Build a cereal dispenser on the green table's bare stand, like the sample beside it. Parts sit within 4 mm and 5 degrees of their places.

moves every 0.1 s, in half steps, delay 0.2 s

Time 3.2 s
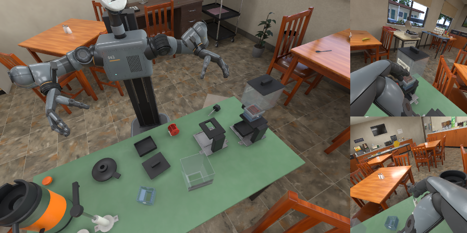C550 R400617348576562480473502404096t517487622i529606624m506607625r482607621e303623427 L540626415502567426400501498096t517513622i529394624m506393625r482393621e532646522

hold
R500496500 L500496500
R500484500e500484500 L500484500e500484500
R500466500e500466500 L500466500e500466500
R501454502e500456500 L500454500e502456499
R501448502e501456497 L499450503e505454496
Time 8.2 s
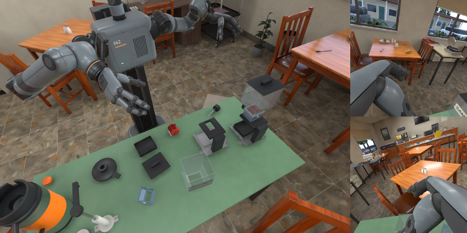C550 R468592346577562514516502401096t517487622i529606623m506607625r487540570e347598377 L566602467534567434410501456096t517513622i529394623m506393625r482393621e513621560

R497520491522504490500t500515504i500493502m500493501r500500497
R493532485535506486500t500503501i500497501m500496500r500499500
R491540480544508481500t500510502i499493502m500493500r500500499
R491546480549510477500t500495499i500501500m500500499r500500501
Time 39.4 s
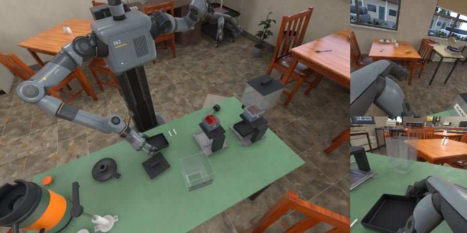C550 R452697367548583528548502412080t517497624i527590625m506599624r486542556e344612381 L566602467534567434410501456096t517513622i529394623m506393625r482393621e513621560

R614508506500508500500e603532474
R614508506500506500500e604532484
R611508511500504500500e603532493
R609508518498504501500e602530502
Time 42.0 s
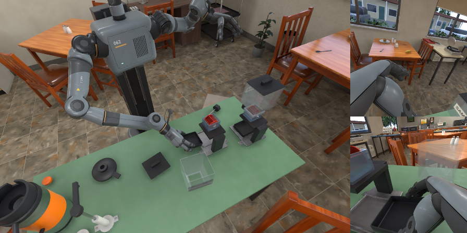C550 R504699371560576527541500409080t515497624i527589626m506598624r486542556e382631376 L566602467534567434410501456096t517513622i529394623m506393625r482393621e514621560

R500502500504500488500
R499502498504500488500e481540532
R500500500503500489500
R497502499501500491500t499515502i500496500
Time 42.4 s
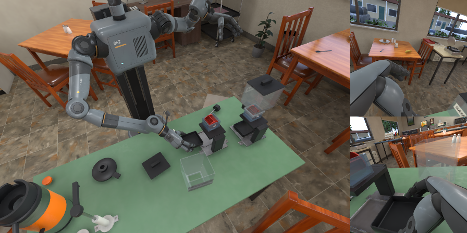C550 R504700371565569530542499409080t515497624i527589626m506598624r486542556e378637380 L566602467534567434410501456096t517513622i529394623m506393625r482393621e514621560

hold
hold
hold
R512500504503500497500
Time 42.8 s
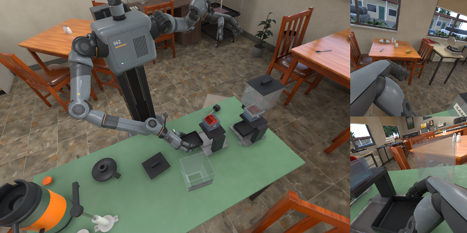C550 R504700371570564531542498409080t514497624i527589626m506598624r486542556e376643385 L566602467534567434410501456096t517513622i529394623m506393625r482393621e514621560

R527500510506500494500
R544502517506500494500
R554502522505500496500 L501500502
R561502526503500497500
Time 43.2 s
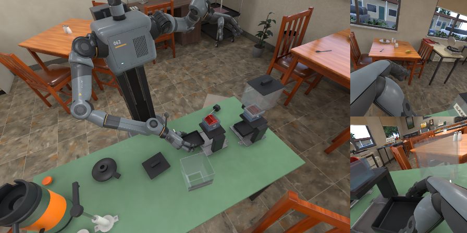C550 R506700371571562532542499409080t513497624i527589625m506599624r486542556e378645387 L566602467534567434410501456096t517513622i529394623m506393625r482393621e514621560

R564504527e561506511
R561506526e561502511
R554506522e554506516
R540508518t502515501m500489500e541510520
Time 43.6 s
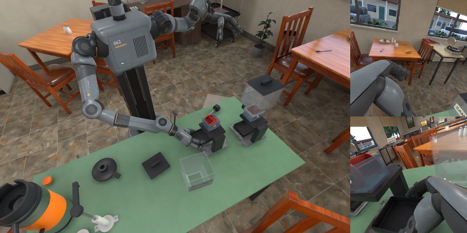C550 R520700377573559535542501409080t513497624i527589625m506599624r486542556e389648390 L566602467534567434410501456096t517513622i529394623m506393625r482393621e514621560

R527508512e528510520
R513506506e514508516
Re504504507
hold
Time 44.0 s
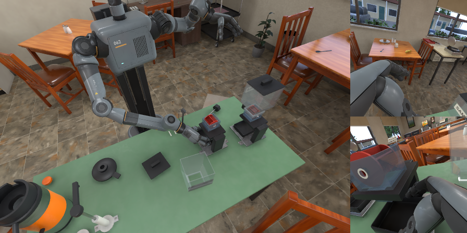C550 R529702381573559534542501409080t514497624i527589625m506599624r486542556e399650394 L566602467534567434410501456096t517513622i529394623m506393625r482393621e514621560

hold
R500498500
hold
R500502500498498501500
R500506500497498503500
R500510500497500503500
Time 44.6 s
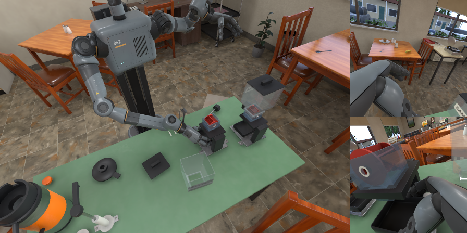C550 R530702381573559534542501409080t514497624i527589625m506598624r486542556e399651395 L566602467534567434410501456096t517513622i529394623m506393625r482393621e513621560

R500516500497500503500
R499516503
hold
hold
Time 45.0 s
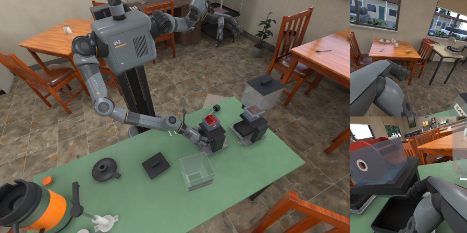C550 R530705381571561533543500410080t514497624i527589625m506598624r486542556e400651396 L566602467534567434410501456096t517513622i529394623m506393625r482393621e513621560

hold
hold
Rt500515502 Lr501508501
Lr503537497
Lr505563472
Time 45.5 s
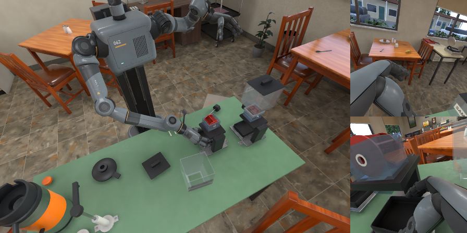C550 R529706381571562533543499410080t515497624i527589625m506599624r486542556e401651396 L566602467534567434410501456096t517513622i529394623m506393625r482393621e513621560

Lr504556453
Lr502530451
hold
Lr500500489
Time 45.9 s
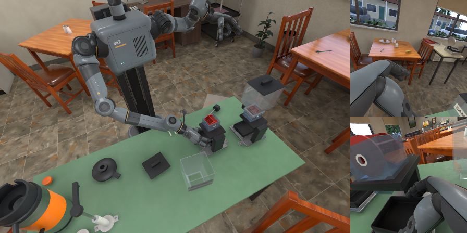C550 R529706381571562533543499410080t514497624i527589625m506599624r486542556e401651396 L566602467534567434410501456096t517513622i529394623m506393625r487453597e513621560

Lr500500496
Rt500507501i500498500m500494500 L503504497497500505500t500495502i499505501m500506500
R500502500t501500500i500501500m500499500 L511514494491498516500t500489502i499511501m500511500
Rt500499500m500501500 L522524490484498528500t500489502i499511501m500512500
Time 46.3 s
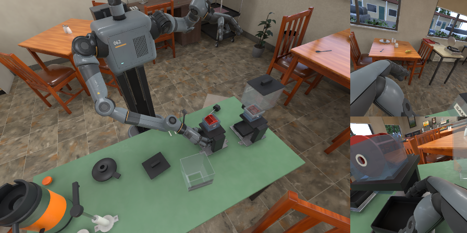C550 R529706381571562533543499410080t514497624i527589625m506599624r486542556e401651396 L566602467534567434410501456096t517513622i529394624m506393625r487460568e513621560

R500500500t500498500i500502500m500502500 L532536487479496539500i499510500m500511500
Rt500498500i500503500m500502500 L537542485478494547500t500497500i500505500m500505500
Rt500498500i500504500m500502500 L540550482482492553500t500498500i500503500m500504500
R497496497t501494499i501510500m500506501r500499504 L545554478489490554500t500498500i500501500
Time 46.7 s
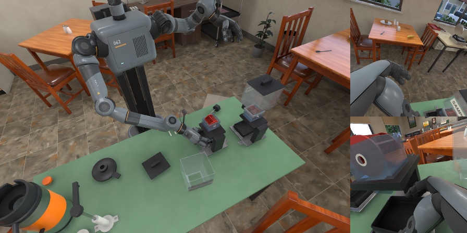C550 R529706381571562533543499410085t514494623i528591625m506601624r486542556e401651396 L571608464520564426414474455078t517502624i528408625m506407625r487460567e515623558

R489488493t502494498i501510499m500506500r500498506 L549558475497486554500t500497500
R475478487t502495499i501509498m500504500r500498508 L550560473506484555500
R463468483i501505498 L549562471510480554500t500501500
R458466482r500500504 L548562473508476550500t500496500i500504500m500504500r500500499e552472447
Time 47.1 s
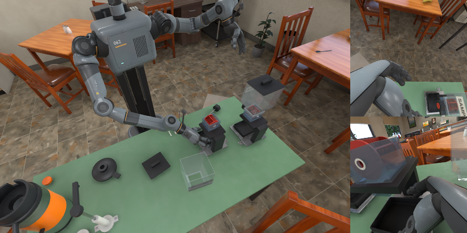C550 R528705381571562533543499410096t515490623i529601625m506606625r487541559e399651395 L579618460503562422433443453074t517500624i528409625m506409625r487460567e523620552

R461468484 L543562477504474549500t500500499i500501500m500501500r500500499e542492444
R473478490t501500500r500500502 L537562477499470549500t500497500i500502500m500502500
R491488497 L531564479497468547500t499500500i500498500m500498500r500500501
L521570480499468547500r500500501
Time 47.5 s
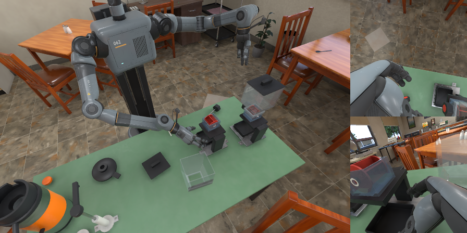C550 R520698377571562533543499410096t516487622i529601625m506607625r487540565e390646388 L589632454490564424468426441069t517497624i527412625m506412625r487460566e535614540

L509578478505470547500e520512451
L492584477515472546500e520506451
R499500498 L473586477525476542500e519504449
L455586479530480540500e515506451
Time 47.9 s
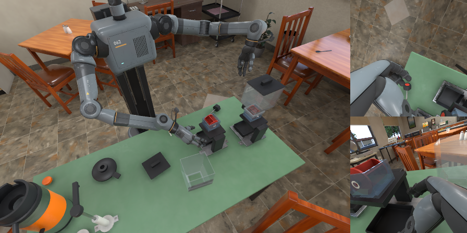C550 R519697377571562533543499410096t517487622i529601625m506607625r487540567e388645386 L593650449484561422516424438070t516497624i528410625m506410625r487460567e540617529

L442586484537480540500e512504454
L432586487539480540500e511504456
L430586488538480538500e506514454
L430582488541480535500e502520449
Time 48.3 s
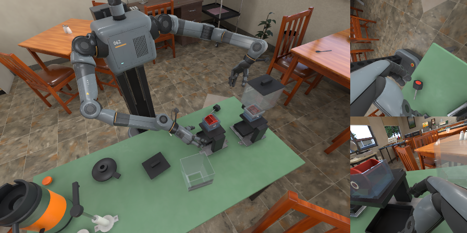C550 R519697376571562533543499410096t517487622i529602625m506607625r487540567e388645387 L583669445476572435548450428070t516497624i528410625m506410625r487460567e543618519

L430580488542480530500e497528446
L439568489537484523500e494526451
L453554493530490515500e496520457
L471532495520496508500
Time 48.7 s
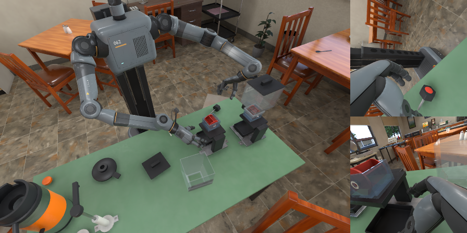C550 R519697376571562533543499410096t517487622i529602625m506607625r487540567e388645387 L567687443465581453567487427070t516497624i528410625m506410625r487460567e544622508

L487514498509498503500
hold
hold
hold
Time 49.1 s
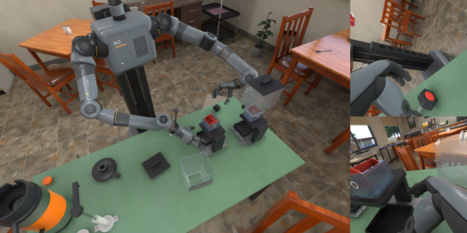C550 R519697376571562533543499410096t517487622i529602625m506607625r487540567e388645387 L562694442462584462570500429070t516497624i528410625m506410625r487460567e543626501

hold
hold
R500498500
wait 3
R500500500
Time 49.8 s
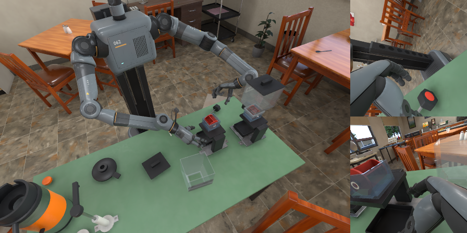C550 R519696376571562533543499410096t517487622i529602625m506607625r487540567e388645386 L562693442462584462570500429070t516497624i528410625m506410625r487460567e543626501

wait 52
L500504500t500501500m500501500
L495524497t500497500i500505500m500505500
L489544493498498501500
L485554488m500505500
L485554488t500497500i500505500m500505500
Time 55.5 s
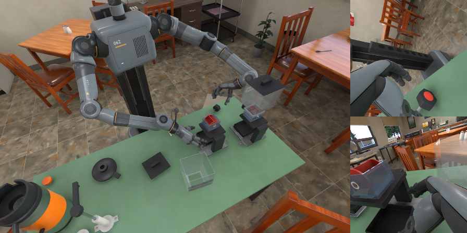C550 R519696376571562533543499410096t517487622i529603624m506607625r487540567e388645386 L562696442462584462570499429070t516497624i527410625m506411625r487460567e542626501

L488544489t500497500i500505500m500505500
L491530492i500505500m500505500
L496514495t500497500i500505500m500505500
Lt500497500i500505500m500505500
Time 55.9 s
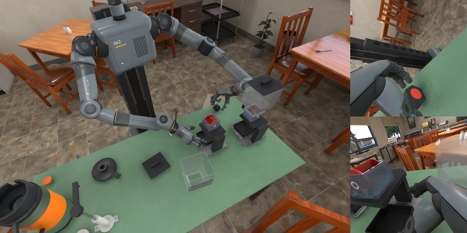C550 R519696376571562533543499410096t517487622i529603624m506607625r487540567e388645386 L559707440462584461571499429059t517493624i527417625m506418625r487460567e540631496

Lt500497500i500505500m500505500
Lt500497500i500505500m500505500
Lt500496500i500505500m500505500
Lt500496500i500505500m500505500
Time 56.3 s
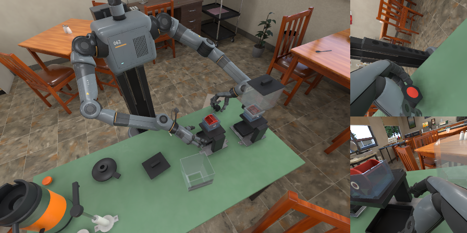C550 R519696376571562533543499410096t517487622i529603624m506607625r487540567e388645386 L558708439462584461571499429050t517490624i526423625m506423625r487460567e539632495

Lt500500499i500505500m500500499
Lt500494499i500502499m500503499r500500499
Lt501483498i500506499m500507498r500500497
Lt502473496i499510498m500511497
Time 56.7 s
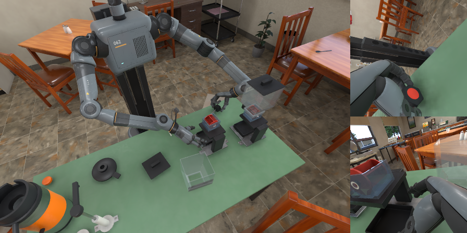C550 R519696376571562533543499410096t517487622i529604624m506607625r487540567e388645386 L558708439462584461571499429045t517489624i526427625m506427625r487460567e539632495

Lt502473495i499512497m500512496r500500497
Lt502472495i499515497m500514496r500500497
Lm500515495r500500497
Lr500500497
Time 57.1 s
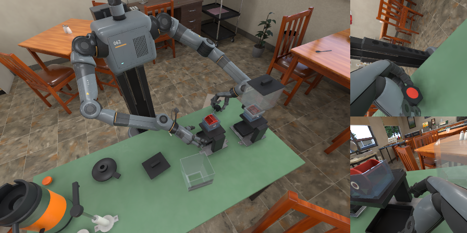C550 R519696376571562533543499410096t517487622i529604624m506607625r487540567e388645386 L558708439462584461571499429042t517486623i526428625m506427624r487460564e539632495

Lt503472494r500500497
hold
Lm500514496r500499497
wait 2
Lr500499499
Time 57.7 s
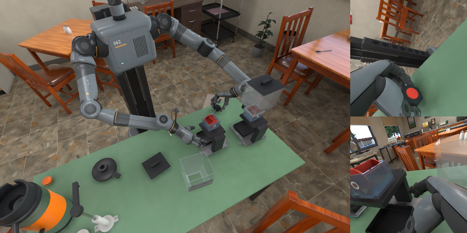C550 R519696376571562533543499410096t517487622i529604624m506607625r487540567e388645386 L558708439462584461571499429041t516486624i526428625m506428624r487459558e539632495

hold
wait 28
L498482501
L498462501500498500500
L488440496498490501500
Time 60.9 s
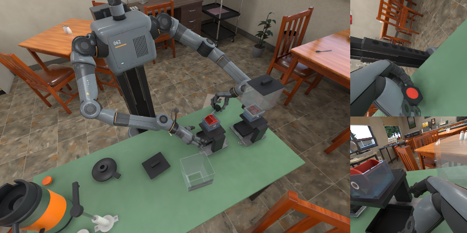C550 R519696376571562533543499410096t517487622i529604624m506607625r487540567e388645386 L558708439462584461571499429041t516486624i526428625m506428625r487458557e539632495

L473430490498478501500
L457438485497466499500
L442450479497454499500
L435456475496448501500
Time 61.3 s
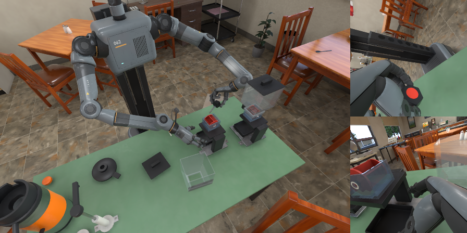C550 R519696376571562534543500410096t517487622i529604624m506607625r487540567e388645386 L555695437468584456579498438041t516486624i526428625m506428625r487458557e541629504

R500500500 L434458472497448503500e477502577
L434458472496448501500e477502569
L434458472496446501500
L434458472496446501500
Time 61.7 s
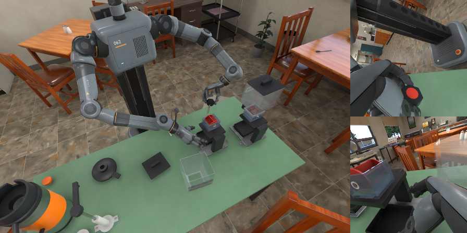C550 R519696376571562534543499410096t517487622i529604624m506607625r487540567e389645386 L544687432484583447594497467041t516486624i526428625m506428625r487458557e538628521

L435460471496448501500
L435460471496448499500t504472494m500515494r500499499
L437460469496448499500
L447468463496454501500
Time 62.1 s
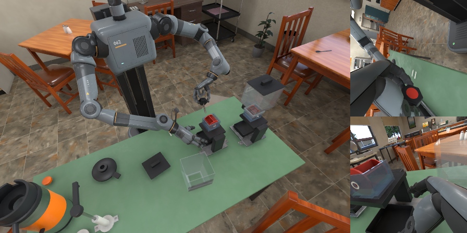C550 R519696376571562533543499410096t517487622i529604624m506607625r487540567e389645386 L531678426506582443600496506041t516486624i526428625m506428625r487458557e534625534

L463480458496462501500
L485496456496476501500
L502506463
L508508478
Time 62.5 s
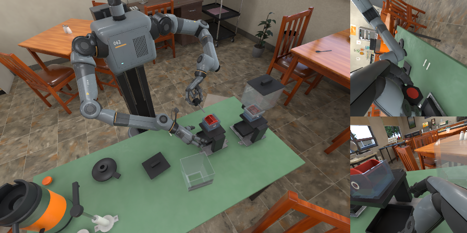C550 R519696376571562533543499410096t517487622i529604624m506607625r487540567e389645386 L519671417526581447591497541041t518486624i526428625m506429624r486457556e535620536

hold
hold
hold
Lt501472494i499514496m500514495
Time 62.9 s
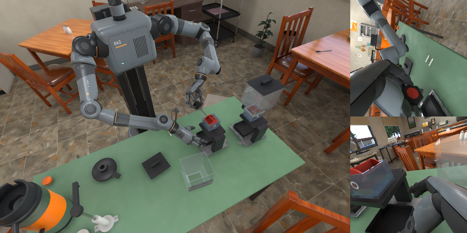C550 R519697376571562533543500410096t517487622i529604624m506607625r487540567e389645386 L521673413527580447591498542041t518486624i526428625m506429624r486457556e536623532

hold
hold
hold
hold
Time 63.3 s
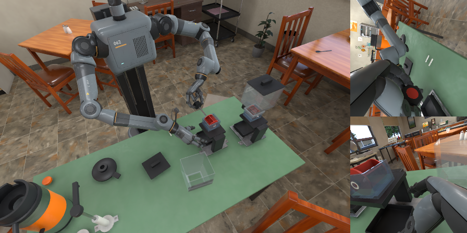C550 R519696376571562533543499410096t517487622i529604624m506607625r487540567e389645386 L521673413527580447591498542041t517486624i526429625m506429624r486457556e536623532

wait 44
Lt501472494
hold
hold
hold
hold
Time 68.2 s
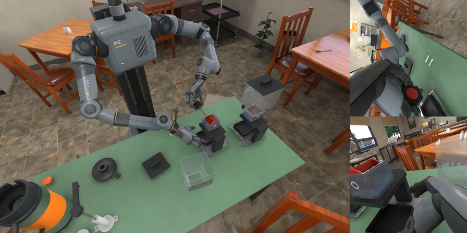C550 R519696376571562533543499410096t517487622i529604624m506607625r487540567e389645386 L521673413527580447591498542041t516486624i526429624m506428624r486457556e536623532

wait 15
L501498496499500496500t503472495i499513497m500515495
L503496491498500494500
L507496483
L512498473
L514500468
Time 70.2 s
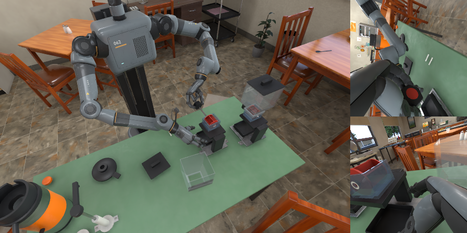C550 R519696376571562533543499410096t517487622i529604624m506607625r487540567e389645386 L521672412529579446591496542041t516486624i526429624m506429624r486457556e537623531

L514500468
L514498468
L513498468
L514498468
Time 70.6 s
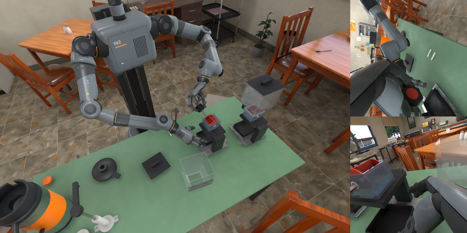C550 R519697376571562533543499410096t517487622i529604624m506607625r487540567e389645386 L524672406529579446591496542041t516486624i526429624m506429624r486457556e538626525

L514500468
L513500470
L514498472
L511498475
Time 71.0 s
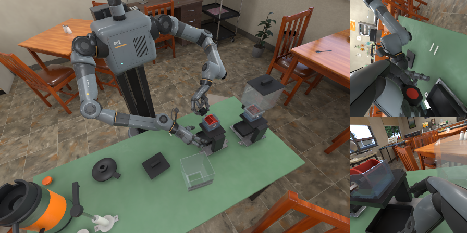C550 R519696376571562533543499410096t517487622i529604624m506607625r487540567e389645386 L527672399529579446591496542041t516487624i526429624m506429624r486457556e539628518

L507498483498500501500
L504500492492500513500
L504498499486500528500
L505498503484500533500
